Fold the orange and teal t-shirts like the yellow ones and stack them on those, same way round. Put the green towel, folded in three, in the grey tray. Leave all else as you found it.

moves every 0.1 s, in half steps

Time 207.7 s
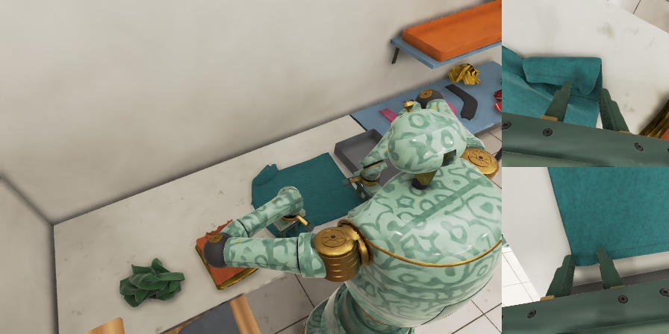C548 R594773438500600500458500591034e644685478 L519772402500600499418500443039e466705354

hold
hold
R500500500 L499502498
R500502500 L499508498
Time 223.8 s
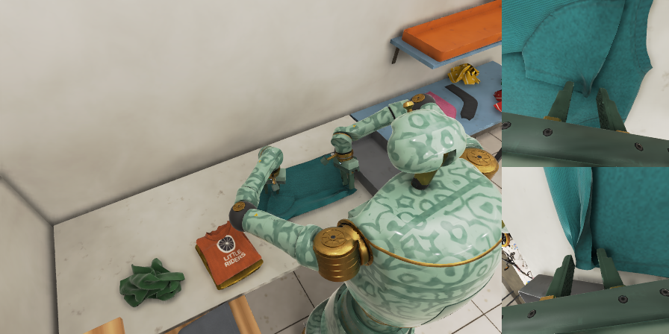C548 R585774457518590460463544582039e639689477 L505774453501600500400501507038e482710384

R494492514509500503500 L499488502501506502500
R493490519514500506500 L499482504500512500500
R490488524517500508500 L498474509500516500500
R486486531519500509500 L498470513501520502500
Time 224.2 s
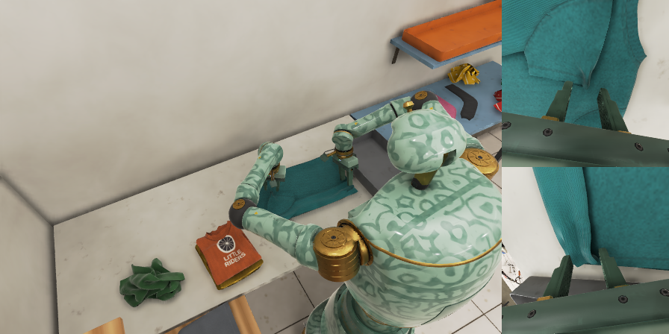C548 R583772462514594470461533586039e640686478 L505770454500600500401500517038e482708385

R486486536517500508500 L498472515499524502500
R486486538517500508500 L499476517498526501500
R485484542517500508500 L499478519500530500500
R486482544517500508497 L501480523500534500500
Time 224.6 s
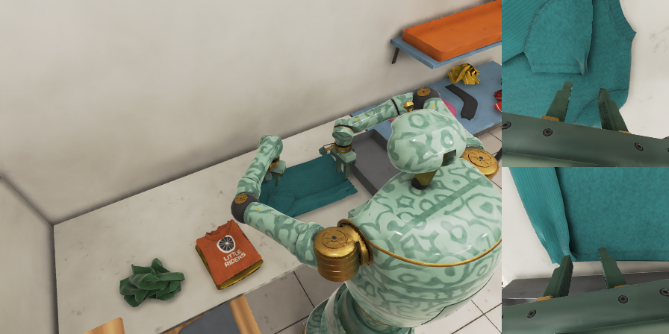C548 R580769471508598482459519589039e640683478 L504765458500600500407500538038e484706389

R485482548514500506500 L499482525501534502500
R486482550514500506497 L500484527501534502500
R483480555514500506500 L498486530500534500500
R484480557514500506500 L500488529500532500500
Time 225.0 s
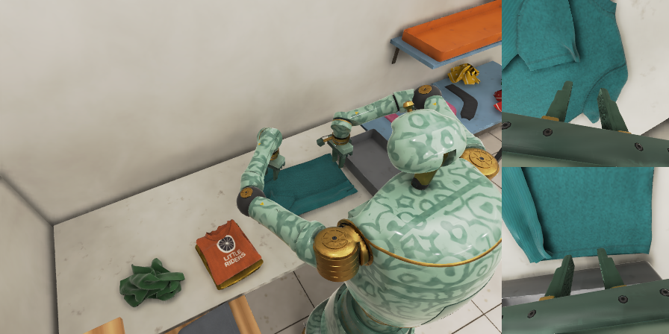C548 R576765482504600493459508591035e640680478 L504762465500600499420500560038e488705394

R487484548512500507500 L499492525500526500500
R489486541510500505500 L500494521502522499500
R492488529507500504500 L501496516502516501500
R494492516 L500498508501508502500
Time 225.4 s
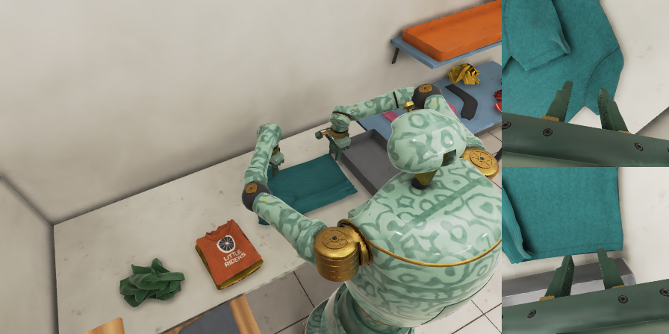C548 R574762490500600499458501591035e640678477 L504761469500600500429500571038e492704397

R498496507 L501498504
R501498502502500499500
hold
hold
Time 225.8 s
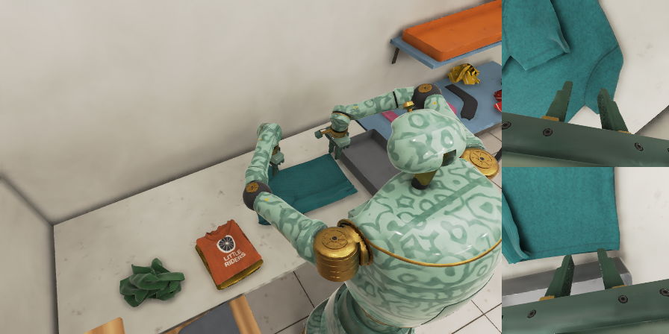C548 R574762491500600500458500591035e639678477 L504761469500600500430500571038e493704398

L499498498
R499498498
Re501498502 L500496500e494506500
Re503500503 Le488512501
R501498498e506508507 Le484516501
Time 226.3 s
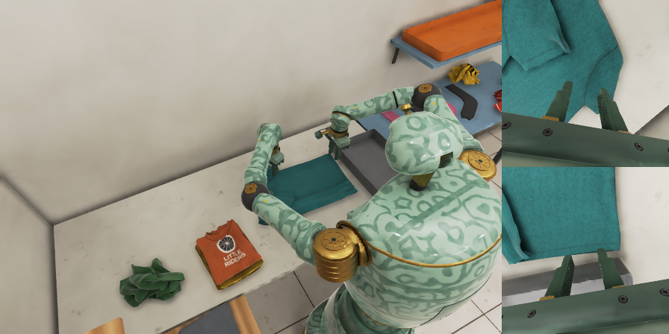C548 R574762491500600500458500591035e639678478 L504761469499600500430500571038e492705398

Re509510508 Le482514501
Re509514508 L501496498500502500500e480518504
Re509516508 Le480520504
Re509516508 Le479520506
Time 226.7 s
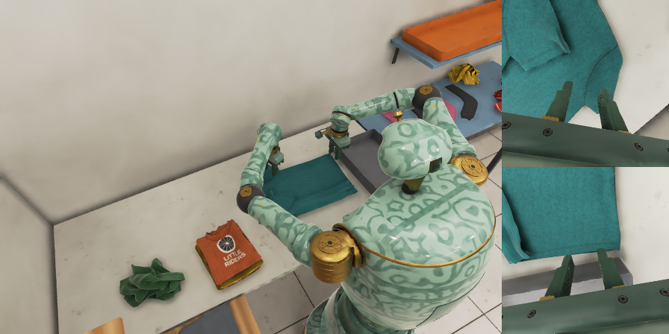C548 R574762491500600500458500591035e641681480 L504760469499600500430500572038e488709399

Re507516508 Le479518508
R500498500e507518508 Le481518508
Re507518508 L501498498e483518507
Re506516507 L501500498e485514506
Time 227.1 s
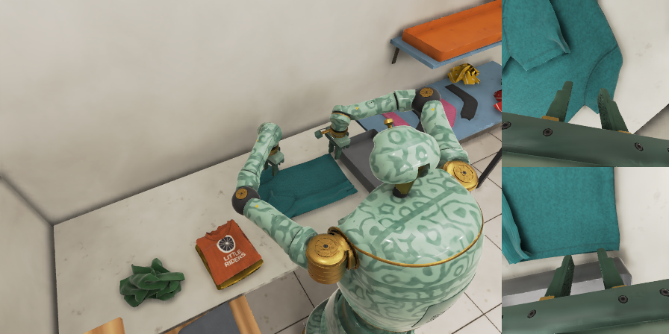C548 R574762491500600500458500591035e643685482 L504760469499600500430499572038e484713400

R501500498e504516507 Le485514506
Re504512505 L500500500e489510505
R500502500 Le493508504
L502500499
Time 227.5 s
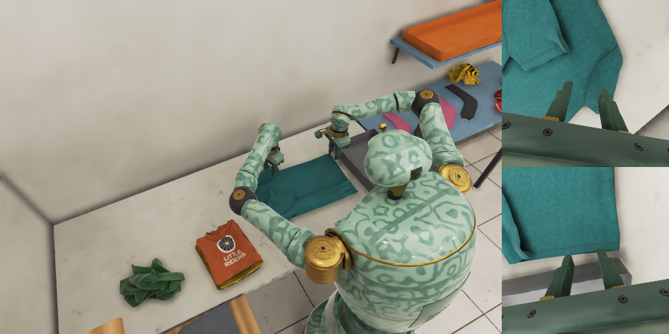C548 R574762491500600500458500591035e644688483 L504761469499600500430500572038e481715402

R499500498
hold
hold
hold
hold
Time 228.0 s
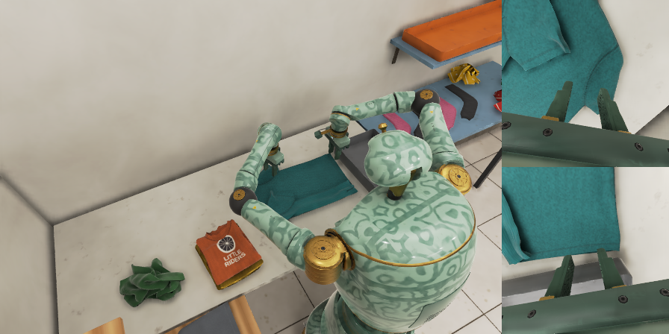C548 R574762491500600500458500591035e643688483 L504761469500600500430500572038e481716402

R499502502 L499500504500498500500
R498504509500500500497 L497500511
R495508518 L494502521500496500500
R493510525 L490506528500494500500
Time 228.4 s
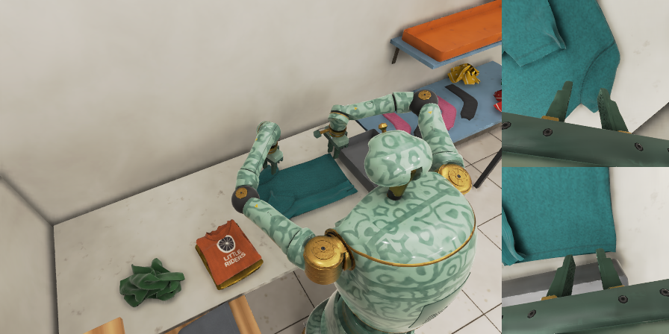C548 R573763493501600500458500591032e642689483 L503761473500600500428500570038e483716403

R491514528 L489512533500492500500
R493518527 L490516530502492499497
R494520523 L491516526502492499500
R494520516501500502497 L492518521500492500500
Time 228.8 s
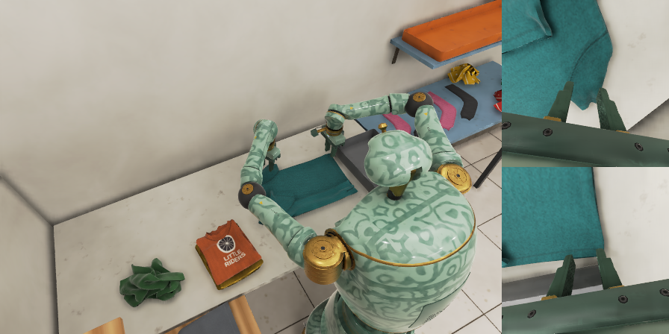C548 R571767499500600500458500591030e639691484 L501765479500600500424500565035e488717408

R497522511 L495524518
R499522511 L498528515502498499500
R498524507 L497528511502498501500
R499522504 L495528506501498502500
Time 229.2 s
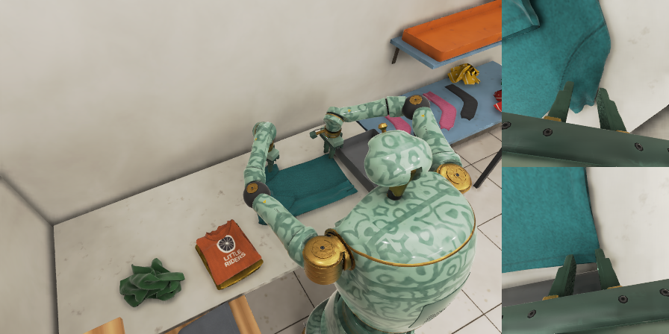C548 R571773501500600500459500591029e638695484 L500771482500600500423500564035e492719410

R501516502 L499522502500498500500
R500510500 L500514500
hold
hold
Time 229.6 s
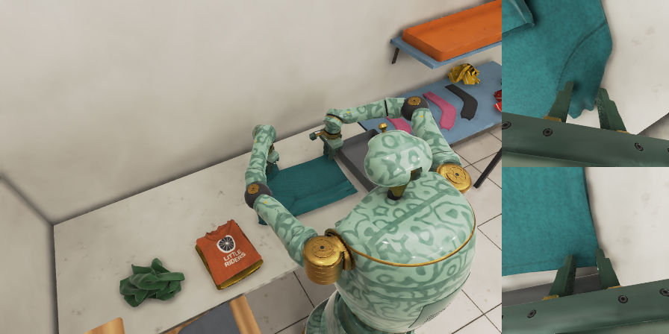C548 R570775501500600500458500591029e638696484 L500774482500600500423500563035e493721410

hold
R501500498 L500502500500500500503
R501502498 L499504502500500500506
R501504498 L499506502
R501506498 L499506502
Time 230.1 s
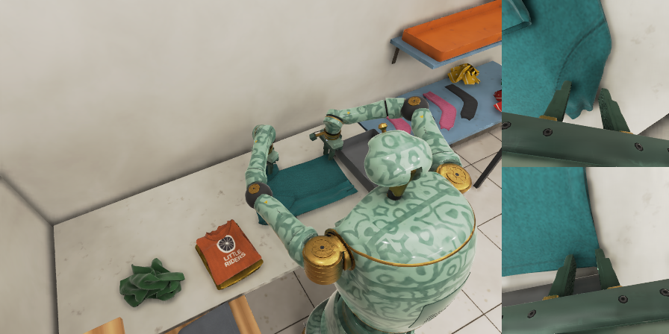C548 R571775501500600500458500591029e638697484 L499775483500600500423500563041e494721411

L498506501
R501504498 L498504501
hold
hold
